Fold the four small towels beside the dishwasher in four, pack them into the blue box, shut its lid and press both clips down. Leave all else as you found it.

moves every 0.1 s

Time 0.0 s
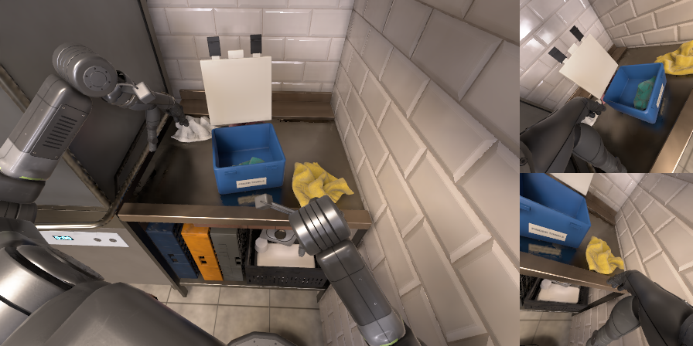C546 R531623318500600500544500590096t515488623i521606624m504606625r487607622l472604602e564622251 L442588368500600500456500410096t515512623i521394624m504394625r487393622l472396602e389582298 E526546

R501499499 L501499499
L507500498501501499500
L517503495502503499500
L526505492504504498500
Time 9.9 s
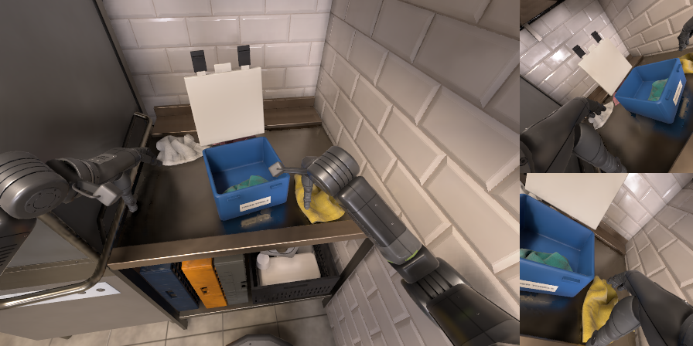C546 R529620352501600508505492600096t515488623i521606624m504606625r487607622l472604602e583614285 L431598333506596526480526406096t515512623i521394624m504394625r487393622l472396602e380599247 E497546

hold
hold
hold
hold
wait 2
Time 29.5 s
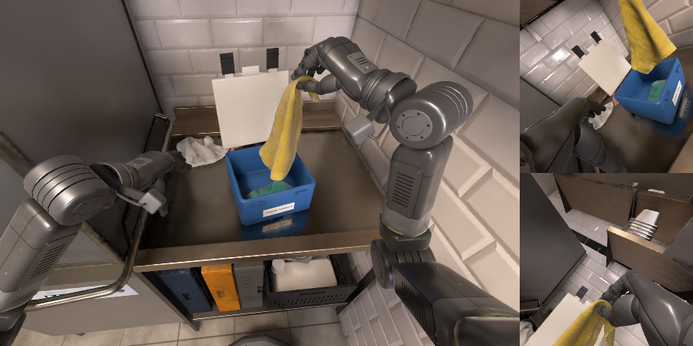C546 R520546356452557566467418546001t516538625i521555627m503553626r487548622l473549610e571611295 L453598332508597525474526407096t515512623i521394624m504394625r487393622l472396602e392606261 E494546

hold
hold
hold
hold
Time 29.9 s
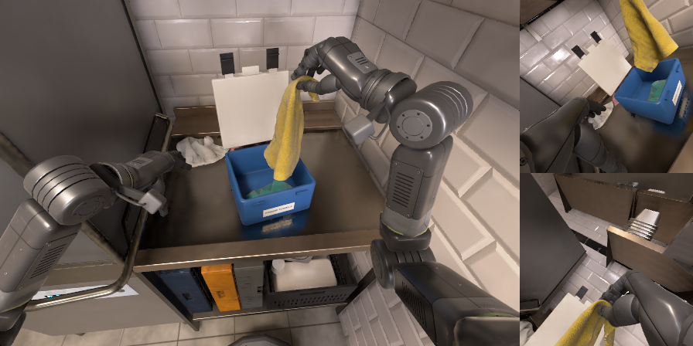C546 R520546356452557566467418546001t516538625i521555627m503553626r487548622l473549610e571611295 L453598332508597525474526407096t515512623i521394624m504394625r487393622l472396602e392606261 E494546

hold
hold
hold
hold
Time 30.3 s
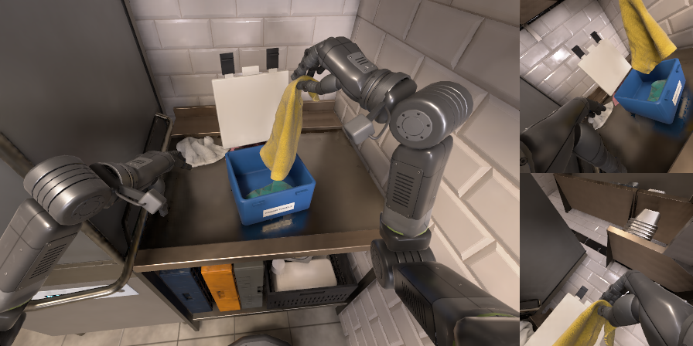C546 R520546356452557566467418546001t516538625i521555627m503553626r487548622l473549610e571611295 L453598332508597525474526407096t515512623i521394624m504394625r487393622l472396602e392606261 E494546

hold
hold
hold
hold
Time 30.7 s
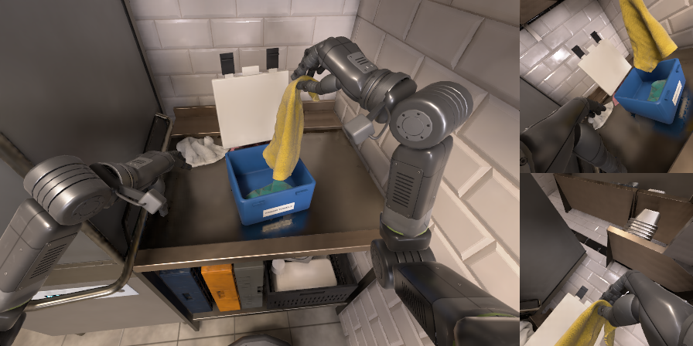C546 R520546356452557566467418546001t516538625i521555627m503553626r487548622l473549610e571611295 L453598332508597525474526407096t515512623i521394624m504394625r487393622l472396602e392606261 E494546

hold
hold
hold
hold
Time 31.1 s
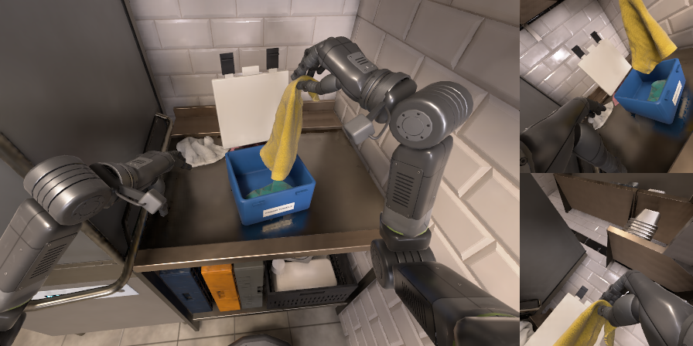C546 R520546356452557566467418546001t516538625i521555627m503553626r487548622l473549610e571611295 L453598332508597525474526407096t515512623i521394624m504394625r487393622l472396602e392606261 E494546

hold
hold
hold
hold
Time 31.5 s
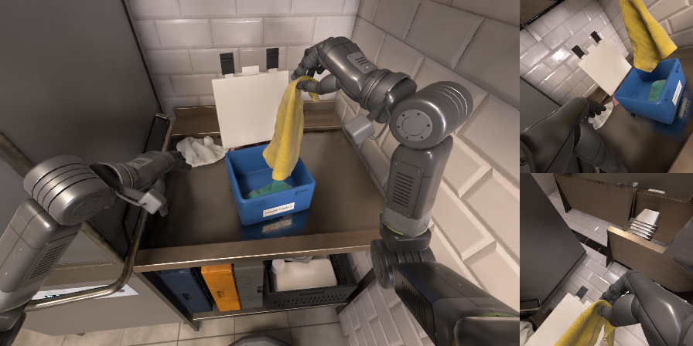C546 R520546356452557566467418546001t516538625i521555627m503553626r487548622l473549610e571611295 L453598332508597525474526407096t515512623i521394624m504394625r487393622l472396602e392606261 E494546

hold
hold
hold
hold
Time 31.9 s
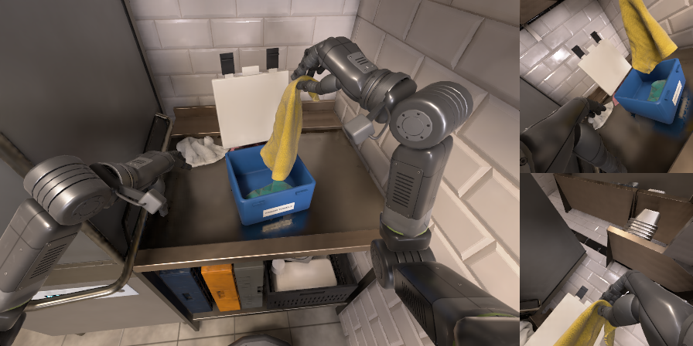C546 R520546356452557566467418546001t516538625i521555627m503553626r487548622l473549610e571611295 L453598332508597525474526407096t515512623i521394624m504394625r487393622l472396602e392606261 E494546

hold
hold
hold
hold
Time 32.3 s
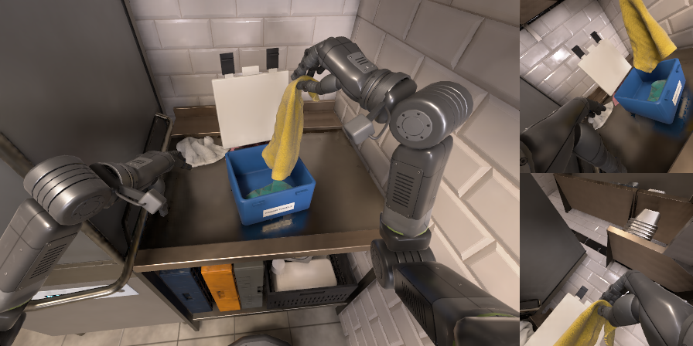C546 R520546356452557566467418546001t516538625i521555627m503553626r487548622l473549610e571611295 L453598332508597525474526407096t515512623i521394624m504394625r487393622l472396602e392606261 E494546

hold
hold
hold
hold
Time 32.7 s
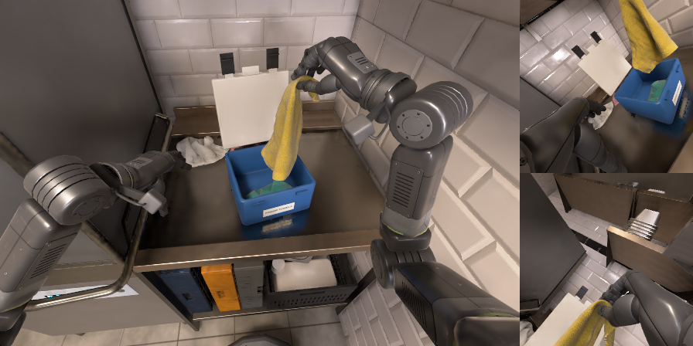C546 R520546356452557566467418546001t516538625i521555627m503553626r487548622l473549610e571611295 L453598332508597525474526407096t515512623i521394624m504394625r487393622l472396602e392606261 E494546

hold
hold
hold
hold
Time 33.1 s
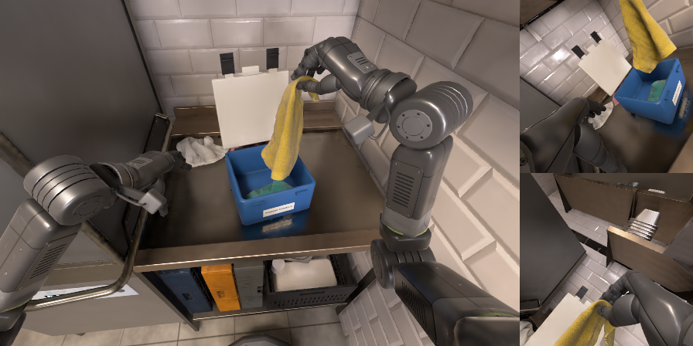C546 R520546356452557566467418546001t516538625i521555627m503553626r487548622l473549610e571611295 L453598332508597525474526407096t515512623i521394624m504394625r487393622l472396602e392606261 E494546

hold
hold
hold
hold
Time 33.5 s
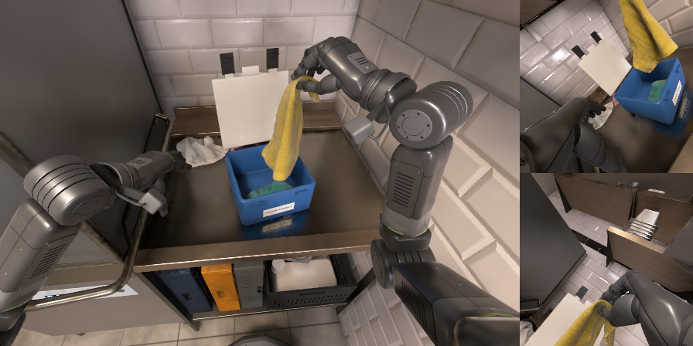C546 R520546356452557566467418546001t516538625i521555627m503553626r487548622l473549610e571611295 L453598332508597525474526407096t515512623i521394624m504394625r487393622l472396602e392606261 E494546

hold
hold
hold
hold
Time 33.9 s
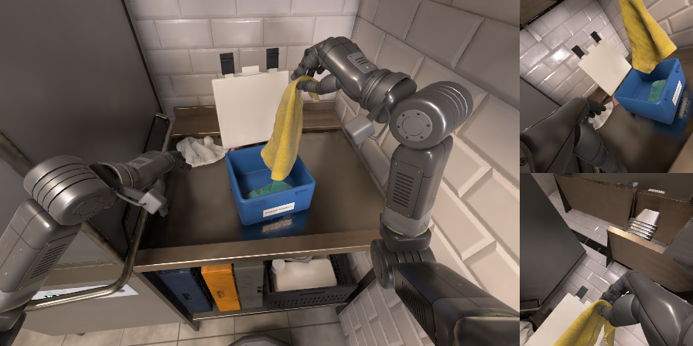C546 R520546356452557566467418546001t516538625i521555627m503553626r487548622l473549610e571611295 L453598332508597525474526407096t515512623i521394624m504394625r487393622l472396602e392606261 E494546

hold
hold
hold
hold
